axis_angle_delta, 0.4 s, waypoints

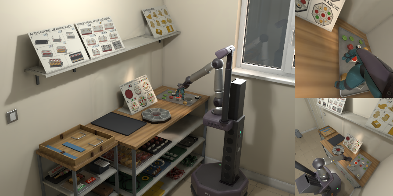R 497 -54 101, 0 -1 -100, 92 -40 0, 69, tips 15 5 125, 24 89 125, 6 89 125, -10 40 66, -21 39 60. Base. Camera -1120 2803 1406, 53 -76 -37, -82 -58 0

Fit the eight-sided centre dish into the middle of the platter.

position: -0.1 -1.0 0.0; rotation: 0.44 -0.67 0.60 0.5; gripper: 7.9; thumb: 0.0 -0.9 0.0; index: 0.0 0.8 0.0; middle: 0.0 0.9 0.0; ring: 0.0 0.0 0.0; little: 0.0 0.0 0.0
base: 0.0 0.0 0.0
